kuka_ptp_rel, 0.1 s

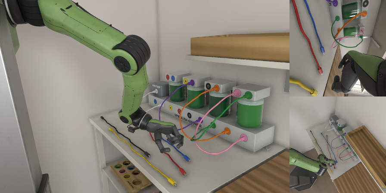R joints -53 47 94 -90 92, -53 -562 89, -74 -17 -65, 15 -98 9, 14, tips 17 26 106, 17 68 108, 7 43 74, -10 40 66. Torso joints 929. Base. Camera -715 -301 508, 93 -23 -28, -25 -97 -6

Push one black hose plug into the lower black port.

PTP_REL {A1 -0.43, A2 1.33, A3 4.13, A4 -2.79, A5 0.34}
GRIP(14.7)
